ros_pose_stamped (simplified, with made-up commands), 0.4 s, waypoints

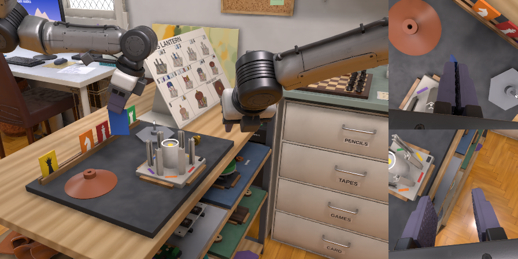R 302 -69 208, 50 46 -74, 68 -73 0, 44. L 235 251 190, -24 35 -91, 83 56 0, 3. Base. Camera -287 -407 513, 71 56 -43, 61 -79 -2
right_pose: {position: {x: 0.3020, y: -0.0690, z: 0.2079}, orientation: {x: -0.867, y: -0.340, z: -0.338, w: 0.133}}
right_gripper: {position: 0.0437}
left_pose: {position: {x: 0.2348, y: 0.2513, z: 0.1904}, orientation: {x: -0.460, y: -0.861, z: -0.101, w: 0.193}}
left_gripper: {position: 0.0026}
base: {forward: 0.0000, left: 0.0000, turn_left: 0.000}

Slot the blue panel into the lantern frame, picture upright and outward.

right_pose: {position: {x: 0.3023, y: -0.0686, z: 0.2076}, orientation: {x: -0.867, y: -0.340, z: -0.338, w: 0.133}}
left_pose: {position: {x: 0.2533, y: 0.2227, z: 0.1976}, orientation: {x: -0.255, y: -0.942, z: -0.057, w: 0.210}}
left_gripper: {position: 0.0000}
base: {forward: 0.0000, left: 0.0001, turn_left: 0.000}
